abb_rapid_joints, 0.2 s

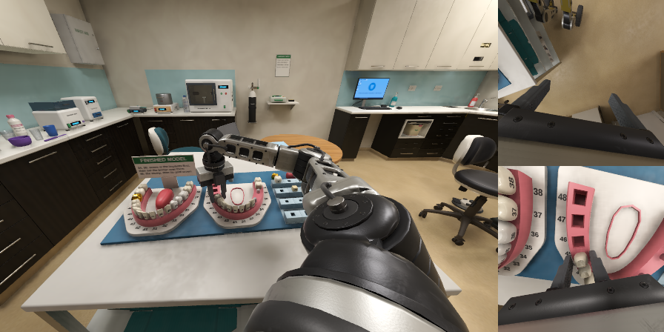R joints 54 69 -48 95 -101 99 49, 429 -417 915, 0 0 -100, -48 -88 0, 32. L joints -14 139 39 86 138 -105 26, 377 298 1240, 0 0 -100, 0 100 0, 110. Torso joints 386. Base. Head -58 28. Camera 88 -77 1287, 47 -75 -47, -85 -53 0
T_ROB_R: MoveAbsJ [54.5,69.4,-47.8,94.6,-101.2,99.1,48.7], vmax, fine, tool0;
T_ROB_R: g_MoveTo 31.9;
T_ROB_L: MoveAbsJ [-14.5,139.4,38.5,85.8,137.9,-104.5,26.0], vmax, fine, tool0;
T_ROB_L: g_MoveTo 110.0;
Set_torso [385.9];
Set_base [0.0,0.0,0.0];
Set_head [-58.1,28.0];

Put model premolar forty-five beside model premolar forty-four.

T_ROB_R: MoveAbsJ [54.4,69.4,-47.8,94.6,-101.2,99.0,48.7], vmax, fine, tool0;
T_ROB_R: g_MoveTo 36.7;
T_ROB_L: MoveAbsJ [-14.5,139.4,38.6,85.7,137.9,-104.5,26.0], vmax, fine, tool0;
Set_base [-0.2,0.0,0.0];
Set_head [-58.0,28.0];
